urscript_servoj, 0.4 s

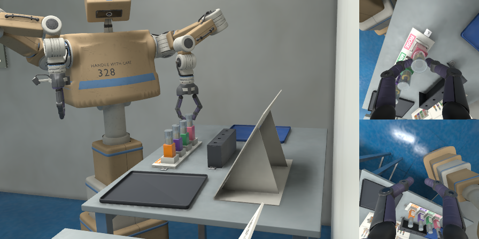R joints 140 54 -123 139 -75 25 14, 269 -326 1071, 0 0 -100, -92 40 0, 23, tips 0 -20 146, 0 20 146. L joints 114 25 -118 125 -64 8 76, 313 196 979, 0 0 -100, 35 94 0, 24, tips 0 21 145, 0 -20 145. Torso joints 556. Base. Camera 1752 -806 1357, -81 54 -21, 56 83 -5
servoj([2.4502, 0.9433, -2.1385, 2.4303, -1.3167, 0.4360, 0.2441]) # right
rq_move(208) # right
set_thumb([0.000, -0.020, 0.146]) # right
set_index([0.000, 0.020, 0.146]) # right
servoj([1.9962, 0.4309, -2.0580, 2.1770, -1.1125, 0.1357, 1.3340]) # left
rq_move(207) # left
set_thumb([0.000, 0.021, 0.145]) # left
set_index([0.000, -0.020, 0.145]) # left
set_torso([0.556])
set_base([0.000, 0.000, 0.0000])

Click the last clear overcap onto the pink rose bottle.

servoj([2.4488, 0.9429, -2.1389, 2.4300, -1.3161, 0.4350, 0.2442]) # right
rq_move(209) # right
servoj([1.9695, 0.4213, -2.0680, 2.1662, -1.1082, 0.1080, 1.3296]) # left
rq_move(228) # left
set_thumb([0.000, 0.022, 0.145]) # left
set_index([0.000, -0.021, 0.145]) # left
set_base([0.000, 0.000, 0.0001])
